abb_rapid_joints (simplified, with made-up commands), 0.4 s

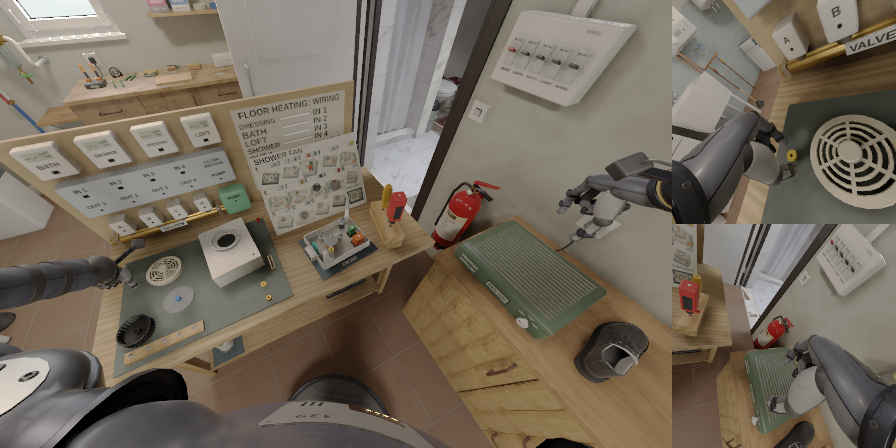R joints 79 88 -65 121 72 -75 43, 470 -400 387, 0 0 -100, 99 -14 0, 37, tips 15 11 124, 15 82 126, 6 44 74, -10 40 66, -22 39 60. L joints 52 82 -105 73 38 -34 110, 354 715 37, 0 1 -100, -33 -94 -1, 15, tips 15 -26 125, 15 -68 126, 6 -43 74, -10 -40 66, -21 -39 60. Torso joints 810. Base. Head 8 50. Camera 127 11 717, 64 9 -77, 14 -99 0
T_ROB_R: MoveAbsJ [78.9,87.7,-64.5,121.3,72.2,-74.8,43.2], v10, fine, tool0;
T_ROB_R: g_MoveTo 36.6;
T_ROB_R: Set_thumb [15.1,11.2,124.4];
T_ROB_R: Set_index [15.4,82.0,125.7];
T_ROB_R: Set_middle [6.0,43.6,74.0];
T_ROB_R: Set_ring [-9.9,39.9,66.0];
T_ROB_R: Set_little [-21.7,39.2,59.6];
T_ROB_L: MoveAbsJ [52.5,82.4,-104.7,73.4,38.2,-34.1,110.3], v10, fine, tool0;
T_ROB_L: g_MoveTo 14.6;
T_ROB_L: Set_thumb [14.9,-25.9,124.9];
T_ROB_L: Set_index [15.1,-67.7,125.6];
T_ROB_L: Set_middle [6.5,-43.4,74.1];
T_ROB_L: Set_ring [-9.7,-40.0,65.9];
T_ROB_L: Set_little [-21.1,-39.5,59.8];
Set_torso [810.0];
Set_base [0.0,0.0,0.0];
Set_head [7.9,50.0];

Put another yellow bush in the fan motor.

T_ROB_R: MoveAbsJ [78.9,87.6,-64.5,121.3,72.1,-74.9,43.3], v10, fine, tool0;
T_ROB_R: g_MoveTo 36.5;
T_ROB_R: Set_thumb [15.0,10.9,124.4];
T_ROB_R: Set_index [15.4,82.7,125.8];
T_ROB_R: Set_middle [6.0,43.7,73.9];
T_ROB_R: Set_ring [-9.9,39.9,66.1];
T_ROB_R: Set_little [-21.5,39.2,59.2];
T_ROB_L: MoveAbsJ [50.9,80.2,-105.0,70.7,38.1,-32.7,111.7], v40, fine, tool0;
T_ROB_L: g_MoveTo 14.8;
T_ROB_L: Set_thumb [15.0,-25.8,124.9];
T_ROB_L: Set_index [15.0,-67.5,125.6];
T_ROB_L: Set_middle [6.4,-43.5,74.3];
T_ROB_L: Set_ring [-9.8,-39.9,65.8];
T_ROB_L: Set_little [-20.8,-39.5,60.0];
